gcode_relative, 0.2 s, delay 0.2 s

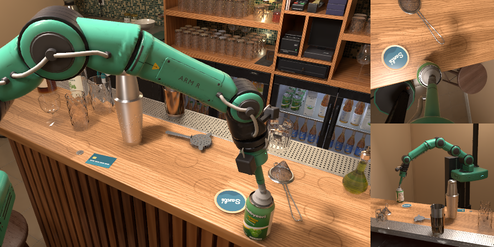R 2 -642 109, -2 -30 -96, -77 -61 21, 40. Camera -454 -335 631, 82 -21 -52, -25 -97 0

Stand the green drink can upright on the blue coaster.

G91 G1 X-0.4 Y-0.2 Z-0.3 A0.2 B0.0 C0.0 S0.0
